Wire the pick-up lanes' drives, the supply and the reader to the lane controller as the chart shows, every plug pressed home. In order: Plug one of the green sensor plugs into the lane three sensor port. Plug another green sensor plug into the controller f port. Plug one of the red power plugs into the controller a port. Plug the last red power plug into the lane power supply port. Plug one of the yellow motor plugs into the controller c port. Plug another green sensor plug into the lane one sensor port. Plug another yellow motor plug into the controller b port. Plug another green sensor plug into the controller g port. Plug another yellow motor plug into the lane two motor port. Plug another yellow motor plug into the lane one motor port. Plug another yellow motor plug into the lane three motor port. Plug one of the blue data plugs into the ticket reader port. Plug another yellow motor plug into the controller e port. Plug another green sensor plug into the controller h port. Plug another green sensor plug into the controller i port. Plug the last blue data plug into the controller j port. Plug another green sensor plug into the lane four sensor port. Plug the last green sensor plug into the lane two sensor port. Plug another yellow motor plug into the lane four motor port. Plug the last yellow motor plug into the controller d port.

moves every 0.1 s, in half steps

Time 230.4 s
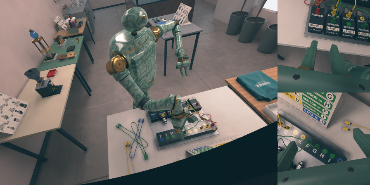C547 R548673328535591477444500417110e490671380 L585697470512564424401501485026e573621571

hold
hold
hold
hold
B497496501
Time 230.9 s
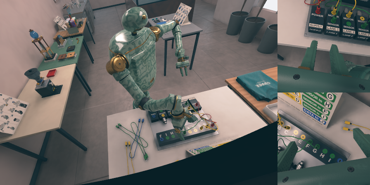C547 R548673328535591476444500417110e490671380 L585697470511564424401501485026e572621571

B491489503
B486481505
B483477505
B484479505
B489486504
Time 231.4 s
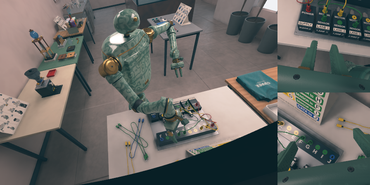C547 R537673325536590477446500416110e481671376 L572697467513564425401501484026e560621568

hold
hold
hold
hold
hold
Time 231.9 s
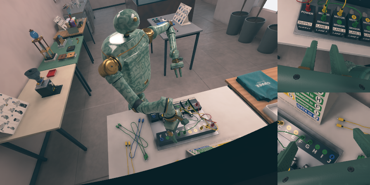C547 R538673325536590477446500416110e479671376 L572697467513564424401501484026e558621568

hold
hold
hold
hold
hold
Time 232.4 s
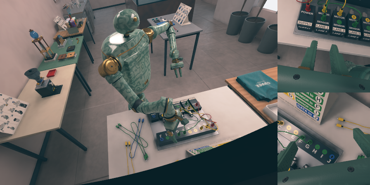C547 R538673325536590477446500416110e479671376 L572697468513564424401501484026e558621568

B501501500
B505505500
B511511500
B516517500
B521521500
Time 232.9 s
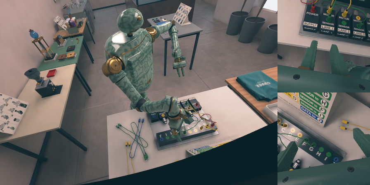C547 R545673327536590477446500416110e485671377 L580697469513564424401501484026e564621569

B524524500
B525526500
B525525500
B523523500
B518519500
